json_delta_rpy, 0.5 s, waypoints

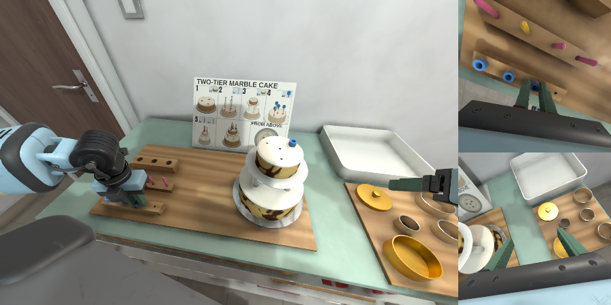R 477 -266 226, 60 0 -80, -1 -100 -1, 88. L 335 367 50, 0 0 -100, 39 -92 0, 18. Base. Head 20 43. Camera 206 28 473, 69 25 -68, 34 -94 0

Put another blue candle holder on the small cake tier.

{"right": {"position": {"x": -0.1, "y": 0.6, "z": -0.5}, "rotation": {"roll": -0.2, "pitch": 0.1, "yaw": -0.2}}, "left": {"position": {"x": 2.2, "y": -5.7, "z": 63.3}, "rotation": {"roll": 0.3, "pitch": -0.1, "yaw": 0.5}, "grip": 0.11}, "base": {"forward": -0.3, "left": 0.8, "turn_left": 0.0}, "head": {"pan": -0.9, "tilt": -0.1}}
